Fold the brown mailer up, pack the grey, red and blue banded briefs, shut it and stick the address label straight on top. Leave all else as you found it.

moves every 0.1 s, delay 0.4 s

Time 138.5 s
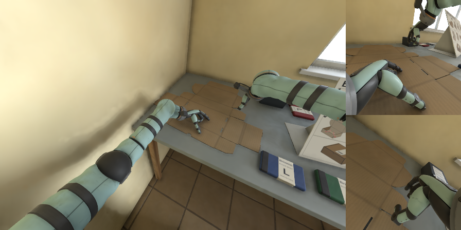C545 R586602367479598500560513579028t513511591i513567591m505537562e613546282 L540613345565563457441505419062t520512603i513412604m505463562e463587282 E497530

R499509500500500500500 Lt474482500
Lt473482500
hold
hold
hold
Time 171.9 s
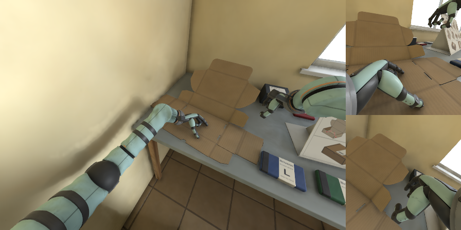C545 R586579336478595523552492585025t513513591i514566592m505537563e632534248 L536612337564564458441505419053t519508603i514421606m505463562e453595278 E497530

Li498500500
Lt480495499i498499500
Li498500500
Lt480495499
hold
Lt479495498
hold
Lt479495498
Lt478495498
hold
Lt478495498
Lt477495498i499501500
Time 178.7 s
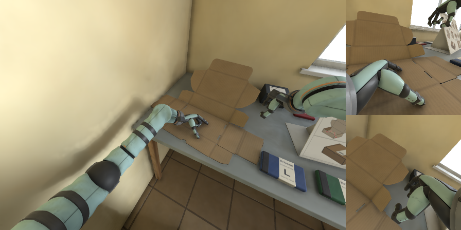C545 R586579335478595523552492585025t513513591i514566592m505537563e632534248 L536613337564564457440506420059t523507603i513410603m505463562e453595277 E497530

R496499504 L497507501 B496497500
R494499506 L495507503i497503501 B494495500
R493498507 L493507505 B492493500
R492498508 L492507507 B491492500
R491499509 L491507507i497503501 B490492500
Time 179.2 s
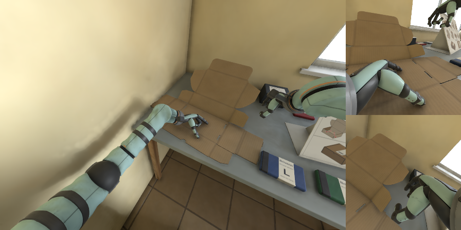C545 R586579336478595523552492585025t513513591i514566592m505537563e632534249 L536613338564564457440506420059t523508603i513410603m505463562e453595277 E497530

R490500510 L491507508 B489491500
R489499511 L490507509i497504501 B488490500
R490499510 L490507508 B489491500
R491499509 L491507507 B489491500
R490499509 L491507507 B490491500
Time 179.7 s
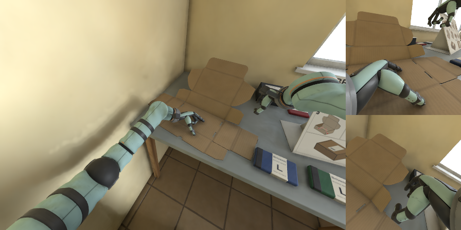C545 R581579341478595523552492585025t513513591i514566592m505537563e630538256 L531613342564564458441506420059t523508603i513410604m505463562e453592279 E497530

R491499508 L492507505 B491493500
R493499507 L494507504 B493494500
R494499505 L495507502 B495495500
R496499503 L497507501 B496497500
hold
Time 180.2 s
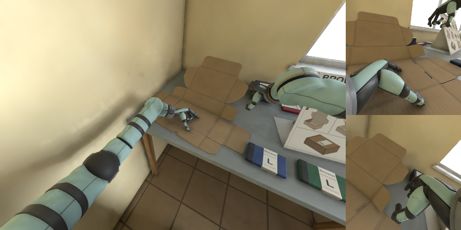C545 R577579346478595523552492585025t513513591i514566592m505537563e627541262 L526613348564564458441506420059t523508603i513411604m505463562e453588282 E497530

hold
R499499501
L501508497
hold
hold
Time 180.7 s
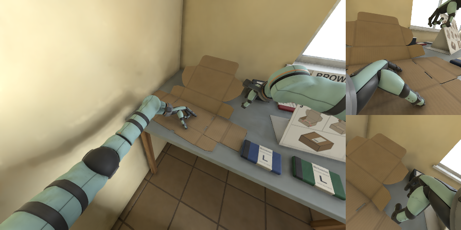C545 R574579348478595523552492585025t513513591i514566592m505537563e625543266 L524613350564564458441506420058t523508603i512411604m505463562e453586283 E497530

hold
Li498503501
hold
L500506497
L500500497
L500496497
L500496497
Li500501500
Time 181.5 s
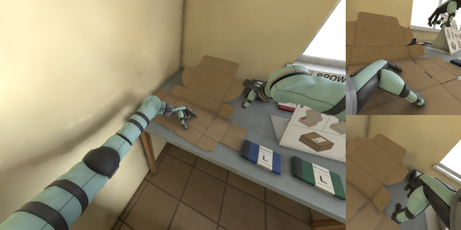C545 R574579348478595523552492585025t513513591i514566592m505537563e625543265 L524613350564564458441506420059t523508602i513411604m505463562e454586283 E497530

Li502498500
Li502497499
L498500498
L493499492501502500500
L488497486500503500500t495499500i500496499
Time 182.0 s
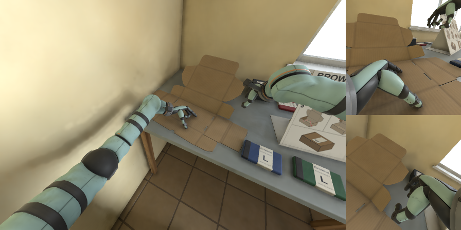C545 R574579348478595523552492585025t513513591i514566592m505537563e625542265 L524612349564565459441506419056t517507603i512415605m505463562e452587282 E497530

L486496483500503499500t498501500
L487496483500504499500
L489498485500504499500t498503500
L492501488t500504501
L495501493t499504500
L498500497499501500500t500503500
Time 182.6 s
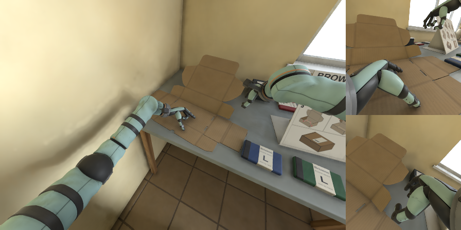C545 R574579348478595523552492585025t513513591i514566592m505537563e625542264 L521611344563565457439507421055t513505603i513413604m505463562e447592279 E497530

L499499498t498502500
L499499498
hold
L499501499
L499503499
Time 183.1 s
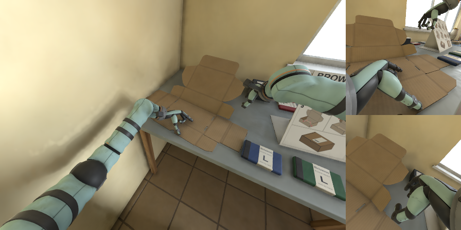C545 R574579348478595523552492585025t513513591i514566592m505537563e625542265 L517611340561564454436506423061t514510603i513412604m505463562e443595277 E497530

L499505499
L499506498
L500506498t495500500
L500506498t493499500
L500506497t491499500
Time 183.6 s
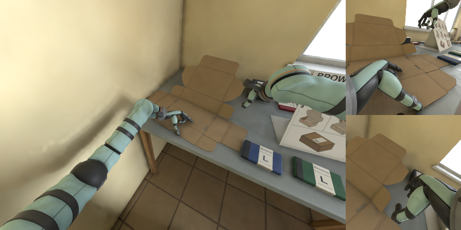C545 R574579348478595523552492585025t513513591i514566592m505537563e625542265 L517612340561564454436506424061t515511603i513412604m505463562e443595277 E497530

L500507497t489499500
L501508497t488499499
Lt486499499i498500500
L501507497t485498499
Lt482498499i497500500
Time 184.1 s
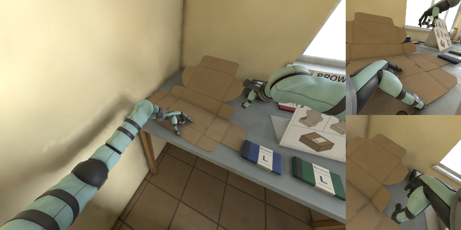C545 R574579348478595523552492585025t513513591i514566592m505537563e625542265 L517613341561564453436506424062t520511603i514411604m505463562e444595278 E497530

Rt500501500i500499500 Lt482498499
R506505507t500502500i500498499 L500508498t480498499
R516515517500500501500t500505499i500495498m500500498 L500510498t480497499i497500500
R522522524500500502500t500500499i500498500m500500499 Lt479497499i496500500
R524524526500499503500t500506499i501494499m500500499
R524524526t500499501i500499501m500500501 Lt477496498
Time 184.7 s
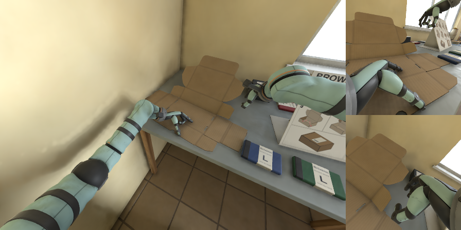C545 R574580348478595523552492585025t513513591i514566592m505537563e625543265 L517613341561564453436506424062t520512603i514411604m505463562e444595278 E497530

R524524525500500502500t500501501i500499501 Lt476496498i495500499
R524524525500500502500t501500500i500499500 L500510497
R524523526500500502500t500504499i501494498m500500499 Lt478495498
R513524524503500507500t500502500i500499500m500500501 Lt477495498i495499499
R497526520508499516500t500503500i500497500m500500499 Lt479495499
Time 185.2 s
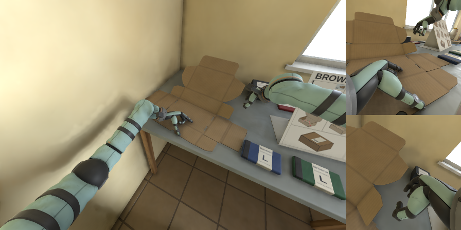C545 R585591361475594522551494586017t513518590i514560591m505537562e624549268 L517614341561564453436506424062t519512603i514411604m505463562e444595279 E497530

R483521518511498522500t500500501i499502501m500500501 Lt480495499
R472512518512496524500 L500510498
R467505520512495522500t500499500i500502500 Lt477495498i495500499
R465500521512494521500i500501500 Lt477495498
R464498521510492518500 Li495500499
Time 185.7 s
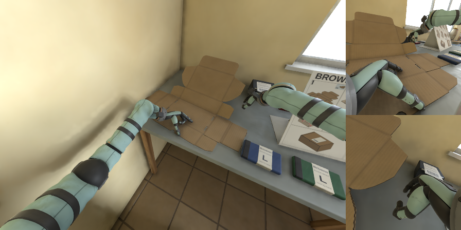C545 R592605374461589524551499586014t514520590i514557591m505536562e621559272 L517613341561564453436505423063t519512603i514411604m505463562e444595279 E497530

R464496521508491515500 Lt479494499
R469492512505488511500 Li495499499
R478487499503486508500
R483485490502484508500 Lt478494499
R484488486502483508500
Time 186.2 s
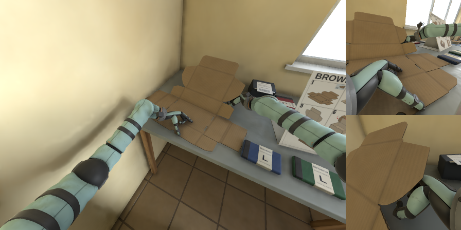C545 R574607384427560532541501591015t514520591i514559591m505536563e612573278 L517613341561564453436505424062t518512603i513412604m505463562e444595279 E497530

R482491482502486507500t501500500 L500510498t477494498
R481492479501491506500
R485495483500495504500t501499500 Lt476493498
R493497492 Lt477493498
R498499499500499500500t501498500 Lt479494499
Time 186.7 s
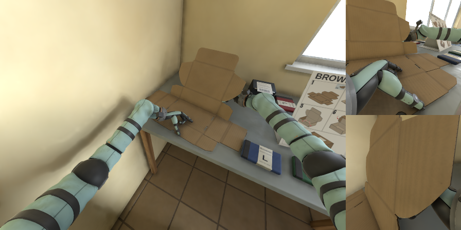C545 R561601383411544512514500599015t513520590i514559591m505536563e603581281 L517613341561564453436506424062t518511603i513411604m505463562e444595279 E497530

Rt501497500 Lt480494499
R499499500t501497501 L499510498t479494499
R498499499 Lt477493498
R496500495t501497501
R493500492 Li496500499
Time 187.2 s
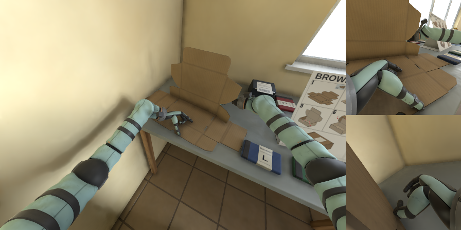C545 R555599376408539504505500600014t514521590i514559591m505536563e605584278 L517613341561564453436505424062t517512603i512411604m505463562e444595279 E497530

R491501491
R490503491t500494501 Lt479493498i496500499
R489504491t500493501 Lt480492499
R489505492t499491502 L499511499t481492500
R491505495t498490502 L500511498
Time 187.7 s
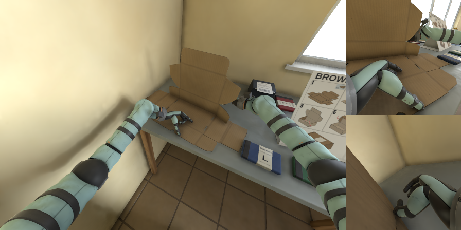C545 R554598374408539504504500600012t514523590i514559591m505536563e607584276 L517613341561564453436506423062t516512603i513412604m505463562e444595279 E497530

Rt498489502 L500511498t481491500
Rt497489502 L500511498t479490500i494497498
Rt496489502 L500510498
Rt495489501 Lt479490500
Rt495489501 Lt480490500i493497497
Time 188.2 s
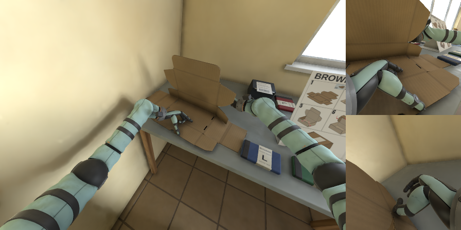C545 R552599371408539503504500600011t517524590i514559591m505536563e609584275 L517612341562564454436506424063t519513602i514413605m505463562e443595279 E497530

Rt495489500 L500510499i493497497
R495505497 Lt481489501i493497497
R494506495 Li493496497
R493506494t496490500 Lt481487501i492496496
R492507494 Li492495496
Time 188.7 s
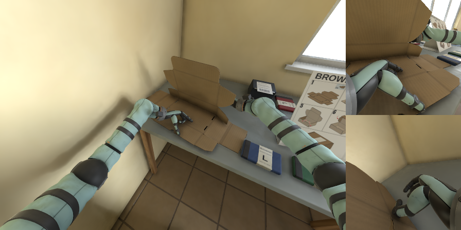C545 R552598371408539503504501600014t516521590i514559591m505536563e609584275 L517612341561564453436506424063t518513603i514412604m505463562e444595279 E497530

R493508495t496491499 Lt480486501i492495495
Rt496491499 Lt479485501i491494495
L500511500t480485501i491494495
Rt496490500 L500510500i491494495
Lt481484501i492494495
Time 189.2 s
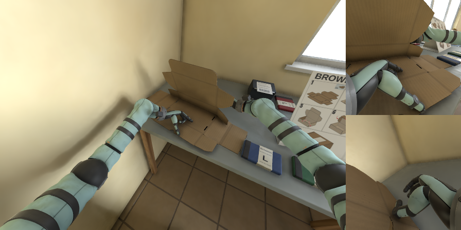C545 R551599370408539503504501600015t516520590i514559591m505536563e610584274 L517612341561564453436506424063t518514602i514413604m505463562e444595279 E497530

Li492494495
R494506498t496490500 Lt482483502
R493507496 Lt481483502
R492508495t497490500
R494504496t500493500 Lt485483502i496497497
R497501496 L500506499
R499501498t503497499 L501508499t484483502i498498498
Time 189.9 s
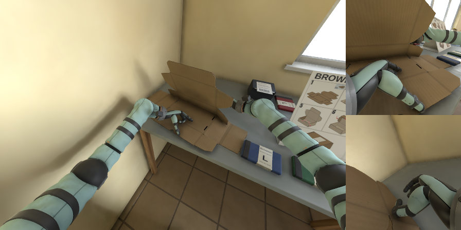C545 R551599369408539503504501600014t517521589i514559591m505536563e610584274 L517612341561564453435506424065t517513602i512409603m505463562e443595279 E497530

L501509499t483483502
Rt503498499 Lt483482502i499499499
L501510499i500499499
Rt502498499 L501510499t483482502i501499499
L501511499i501500499
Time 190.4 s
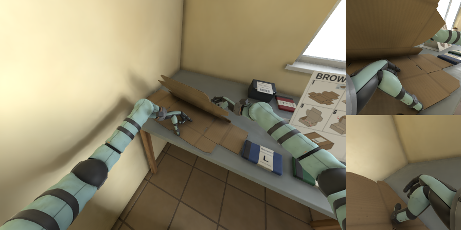C545 R549601367408539504504500600023t515512590i514559591m505536563e611585272 L517613341561564453436505424064t515512603i508408602m505463562e444595279 E497530

Lt481481502i501500499
Lt479481501i500500499
Li500500499
R499501499 Lt478480501i500500499
R498503498t500499499e501498500 Lt477480501i500501499
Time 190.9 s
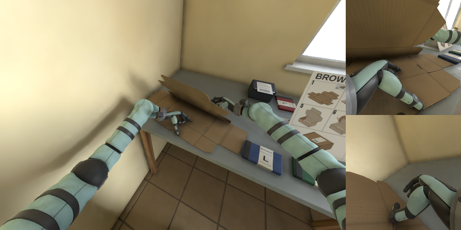C545 R549601367408539504505500600024t518512590i514559591m505536563e611586272 L517613341561564453436505424064t518512603i511408602m505463562e444595279 E497530

R497503497e501499500
R497503498
R498502499 Lt477479501
Rt499499499 Li499500499
Li499501499
Lt477478501i499501499
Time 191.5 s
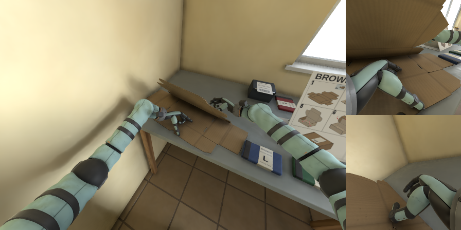C545 R548602366408539504505500600024t519512590i514559591m505536563e612585272 L517613341561564453436504423064t518512603i513409603m505463562e444595279 E497530

Lt476478501i499501499
Li499501499
R500501500 Li499501499
R499503498 Lt476477501i499500499
R498504497 Li499500499
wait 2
R498501500t498498499 Lt475477500
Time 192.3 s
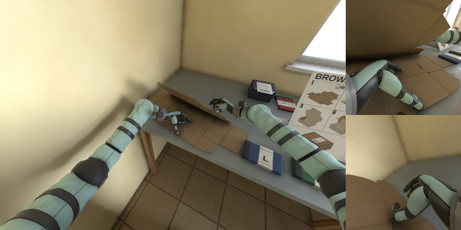C545 R548603365408539504505500600023t518512590i514559591m505536563e612586271 L517613341561564453436504423063t518512603i513409603m505463562e444594279 E497530

Li498500499
R498503499 Lt474476500i498500499
R497504498 L502510498t474476500
Lt474475499i499500499
Lt474475499i499500499
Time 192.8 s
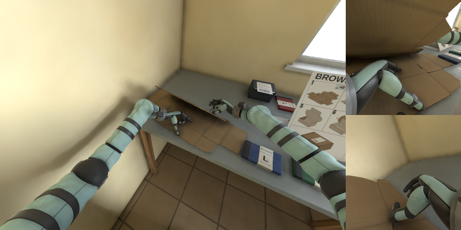C545 R547603365408539504505500600023t519512590i514559591m505536563e612586271 L517613341561564453436504423063t517512603i513409603m505463562e444595279 E497530

Rt497498499 Lt473475499i499500499
Li499500499
L502510499t474475499i499500499
Rt497497500 Li499499499
Rt497497499 Li499499499
hold
Lt475474500i499499499
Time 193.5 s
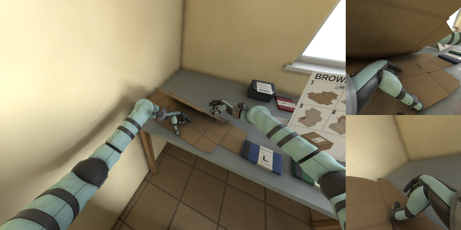C545 R547604365408539504504501600022t518513590i514559591m505536563e612586271 L517613341560564452436503423063t516512603i513410603m505463562e444594279 E497530

Rt497497499 Li499499499
Li499499499
Lt475474500i499498499
hold
Lt474473499i499498498
L502509499
Li499499499
hold
Li500499499
Lt475473499i500498499
hold
Li500498498
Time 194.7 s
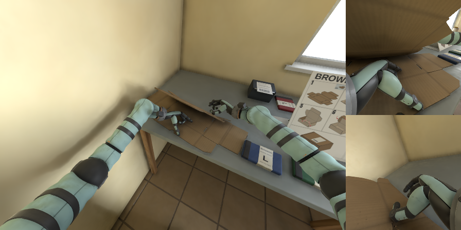C545 R547604365408539504504501600022t518513590i514559591m505536563e612586271 L517613341560564452436503423063t515511603i512410603m505463562e444594280 E497530

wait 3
Lt476473499i499498498
Lt476474500i499498498
Lt477474500i499498498
hold
Lt478474500
Lt478474501i500497498
Rt497498499
Lt478475501
L502509499
Li499498498
Li499498498
Lt477475500i499498498
L502510499t476475500i498498498
Li498498498
Lt475476500i498498498
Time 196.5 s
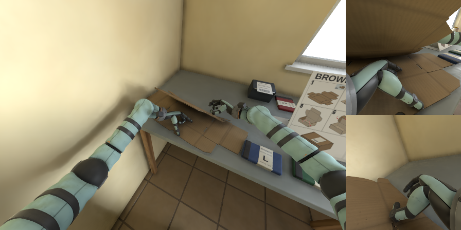C545 R547604365408539504504501600022t518513590i514559591m505536563e612586271 L517613341560564452436504424062t517511603i513409603m505463562e444594279 E497530

Li499498498
Lt475476499i499498498
Lt474476499i498498498
Li498498498
hold
Li499498498
L502510499t474475499i499498498
Li499498498
Li499497498
hold
Lt475476499
Li499498498
Li499498498
Li499498498
Lt476476499i499498498
Lt476476500i499498498
Lt477477500i499498498
Li499498498
Lt478477500i499498498
Lt478477501i499498498
Lt479477501i499498498
Lt479478501i499498498
Lt478478501i499498498
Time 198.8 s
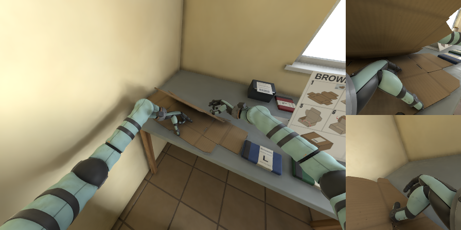C545 R547604365408539504504501600022t518513590i514559591m505536563e612586271 L517613341560564452436504424063t517511603i513409603m505463562e444594279 E497530

Li498498498
Li498498498
Lt477478501i498498498
Lt477478500
hold
Lt477478500i499498498
Lt476478500i499497498
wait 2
Li499498498
Li499498498
Li499498498
Li499498498
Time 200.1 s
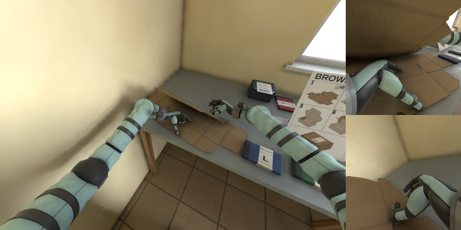C545 R547604365408539504504501600022t518513590i514559591m505536563e612586271 L517613341560564452436504424063t516511603i513409603m505463562e444594279 E497530

R503498505 Li499497498
R510490515 Li499497498
R517487525
R521491529t500498499 Li499498498
R522498528500504498500t500501499 Li499498498
R523505525499509495500t499505500 Li499498498
R526507516499512491500t499507500 Li499498498
R531505502498513488500 Li499498498
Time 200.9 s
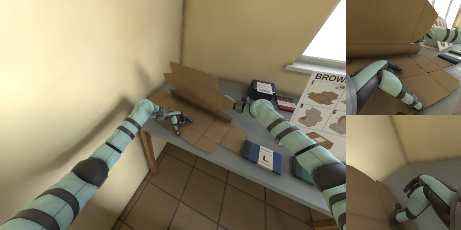C545 R553600372408539504504500600023t515512590i514559591m505536563e609585275 L517613341560564452436504424063t517511603i513409603m505463562e444594279 E497530

R533501492497513485500t499504500 Li498497498
R533499487495512482500
R532498486492512480500
R531497486491513479500
R530494486490513476500 Li499498498
